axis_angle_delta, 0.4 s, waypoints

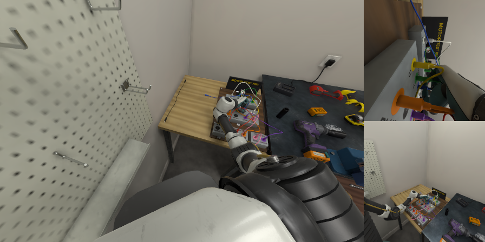R 402 -622 62, -49 -65 -58, 73 -67 13, 0, tips 14 38 106, 18 57 110, 7 45 63, -10 44 55, -22 42 51. Base. Head -22 53. Camera 60 -31 666, 55 -22 -81, -37 -93 0

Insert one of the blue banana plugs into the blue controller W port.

position: -0.1 0.2 0.0; rotation: 0.95 0.31 0.07 0.5; gripper: 0.6; thumb: 0.4 -0.8 0.0; index: -0.1 0.8 -0.2; middle: 0.0 -0.1 1.1; ring: 0.0 -0.2 0.7; little: 0.1 -0.2 0.8
base: 0.0 0.0 0.0
